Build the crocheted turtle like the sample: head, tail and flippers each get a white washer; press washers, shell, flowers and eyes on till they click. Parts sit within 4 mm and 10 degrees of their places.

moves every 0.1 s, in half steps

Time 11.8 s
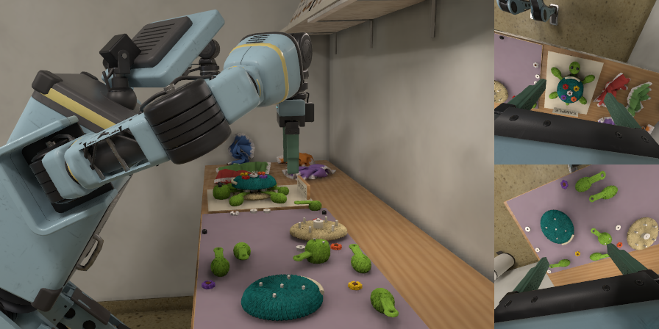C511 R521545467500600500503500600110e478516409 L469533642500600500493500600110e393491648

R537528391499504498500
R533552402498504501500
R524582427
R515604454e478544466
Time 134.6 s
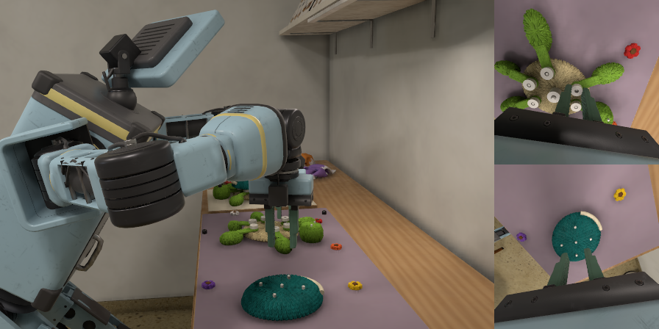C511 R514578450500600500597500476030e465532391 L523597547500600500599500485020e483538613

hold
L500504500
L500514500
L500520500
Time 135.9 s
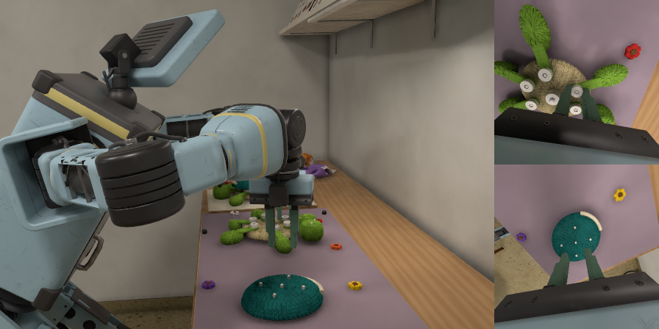C511 R514578450500600500597500476030e465532391 L523598547500600500599500485020e483538613

L499494498
hold
hold
L500502500
L500506500
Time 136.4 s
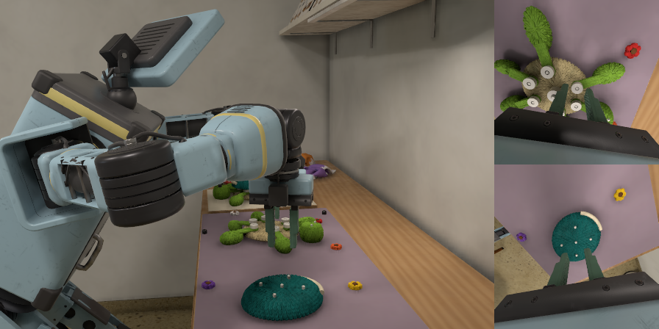C511 R514578450500600500597500476030e465532391 L523597547500600500599500485032e483538613

L500510500
L500510500
L500510500
hold
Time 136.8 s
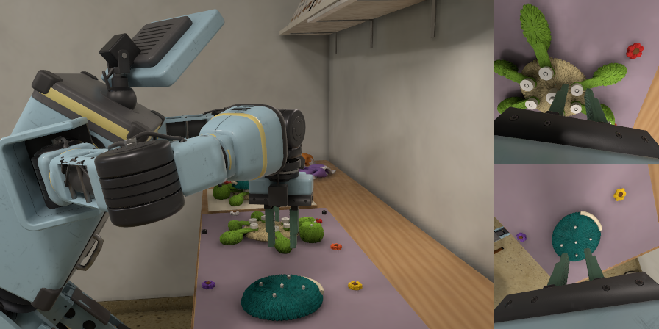C511 R514578450500600500597500476030e465532391 L523599547500600500599500485032e483539613

hold
L500500500500500500468
hold
hold
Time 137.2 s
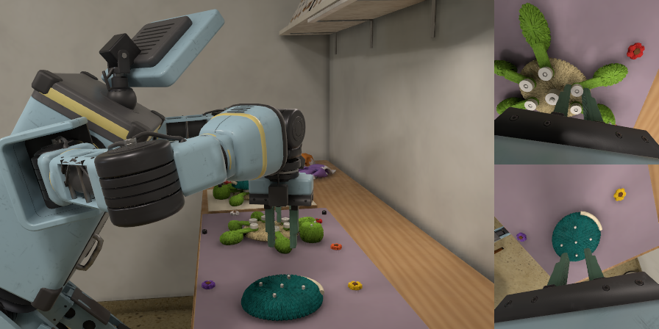C511 R514578450500600500597500476030e465532391 L523600547500600500599500485020e483539613

hold
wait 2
L500496500
L500494500
hold
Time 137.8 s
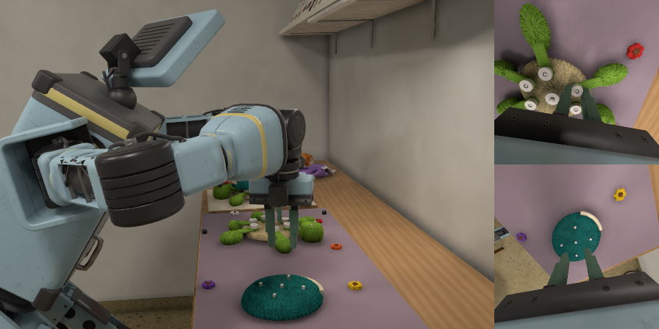C511 R514578450500600500597500476030e465532391 L523599547500600500599500485020e483539613

hold
hold
R497510499500500500540 L500498500
R496524497500500500540 L500502500
R496542497500500500540
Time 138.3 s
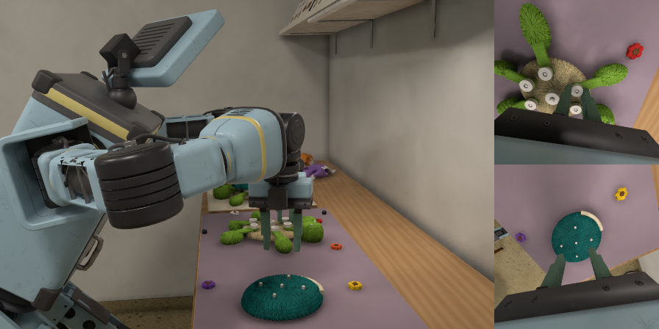C511 R513581450500600500597500476052e465533391 L523600547500600500599500485020e483539613

R497554499500500500540 L499502498500500500510
R499548498500500500536
R500532500 L500498500
R500516500 L498488501
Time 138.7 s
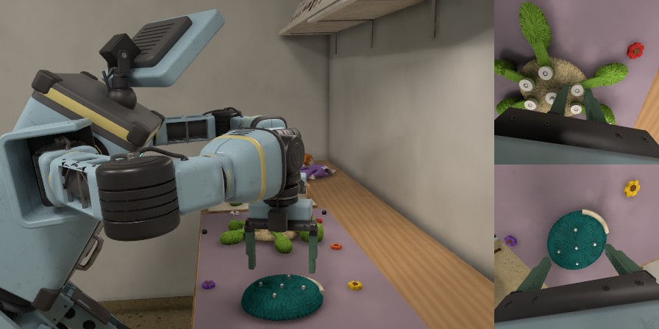C511 R513590449500600500597500476102e465537390 L523600547500600500599500485030e483539613

L498472501
L500444500
L500418500e498456496
L498398501e495444498
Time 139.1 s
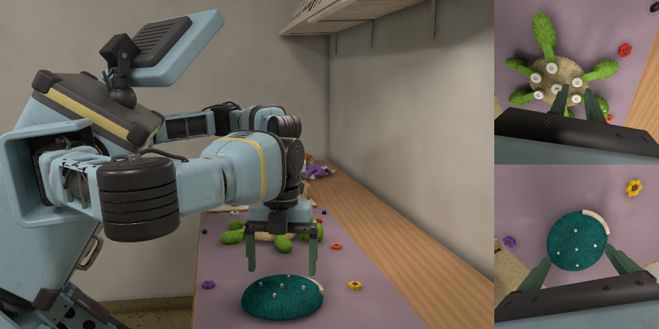C511 R513591449500600500597500476102e465537390 L523588547500600500599500485030e483533613

L494388510e490442503
L481396532e480450526
L467412558e466460553
L452440581e457478574
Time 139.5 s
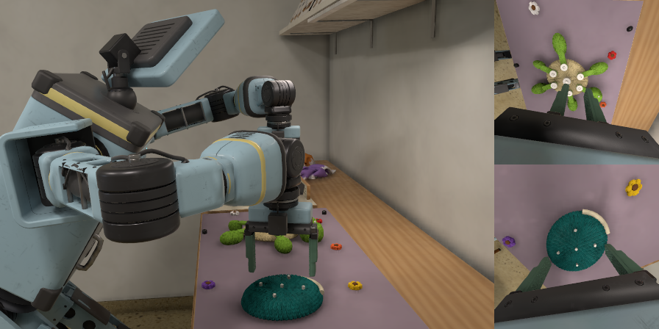C511 R513591449500600500597500476102e465537390 L519566554500600500599500485030e478522619

L443468594e444490589
L440490602
L438498603
L437502606
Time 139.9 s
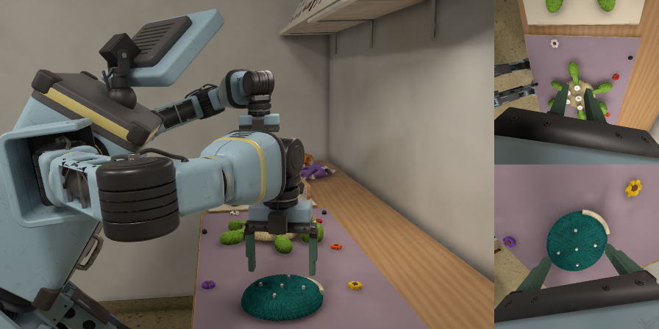C511 R513591449500600500597500476102e465537390 L507562575501600500599499485030e465523639

L439502605
L437504604e408516574
L439504601e403514565
L445508591
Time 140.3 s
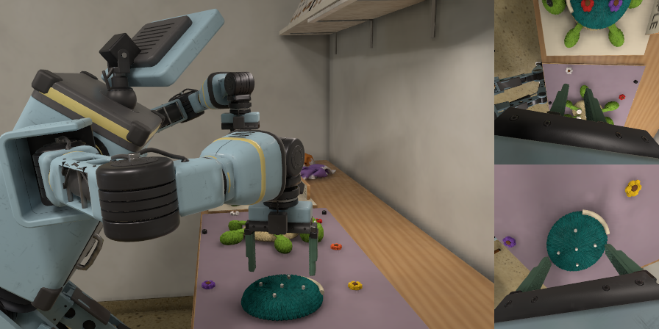C511 R513591450500600500597500476102e465537390 L493562598501600500599499485030e445527655

L452514578
L469516554
L483516529
L495512512
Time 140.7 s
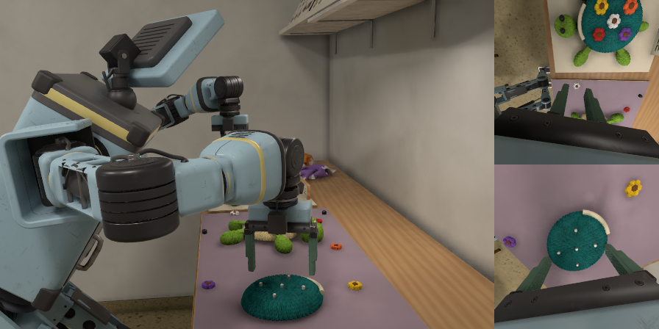C511 R513591450500600500597500476102e465537390 L486565610500600500599500485030e432531662

L499504503
L500500500
hold
R498502501
R500508500
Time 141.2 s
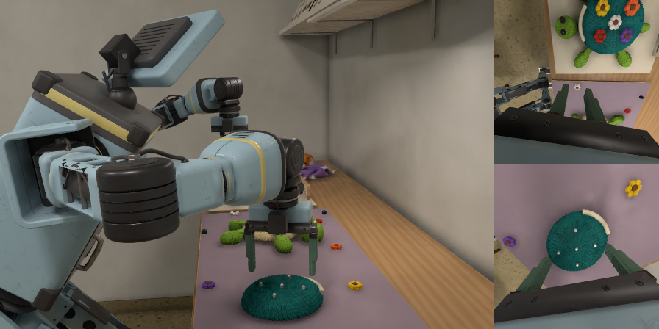C511 R513591450500600500597500476102e465537390 L486566610500600500599500485030e432531662

R499518498500502500500
R499528498
R497532499e500504500
R500526500
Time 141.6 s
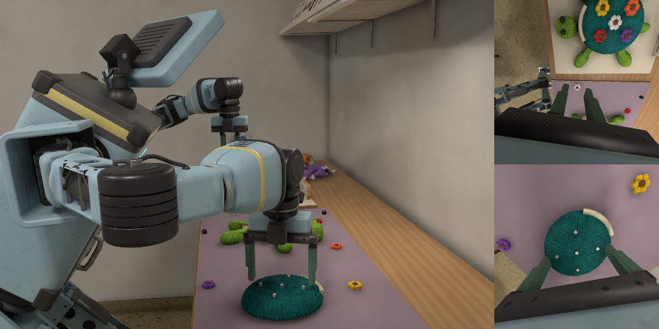C511 R513596449500600500597500475102e464539390 L486566610500600500599500485030e432531662

R500514500500500500460
R500508500500500500460
R500502500500500500460
R500502500500500500490
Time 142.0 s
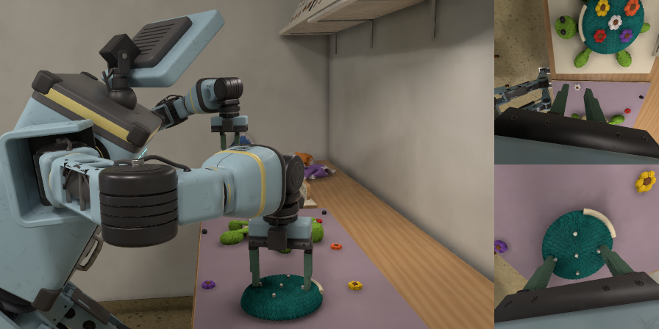C511 R513598449499600500597501475086e465539390 L486566610500600500599500485030e432531662

R500500500499500498490
R500488500499500498490
R500472500
R501442502
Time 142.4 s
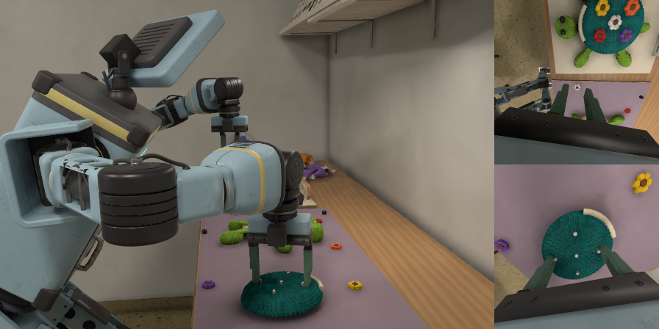C511 R513595449500600500597500475086e464538390 L486566610500600500599500485030e432531662

R500422509500504500500
R496422545500516500500
R491438583500528500500e547462543
R488464609500536500500
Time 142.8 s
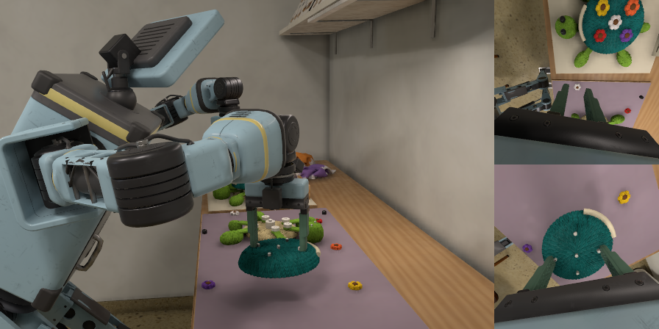C511 R512580459500600500594500465085e470532395 L486565610500600500599500485030e432531662

R489484618500540500500
R486496622501540502500
R488498621502540499500e561478588
R488500621502542499500
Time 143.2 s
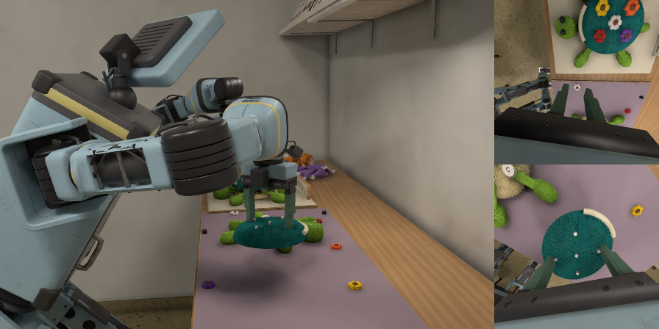C511 R509578485500600499579500439085e484527413 L486566610500600500599500485030e432531662

R486500622502542499500
R486502622502542499500
R487504619502540499500e534484606
R488508609500536500500
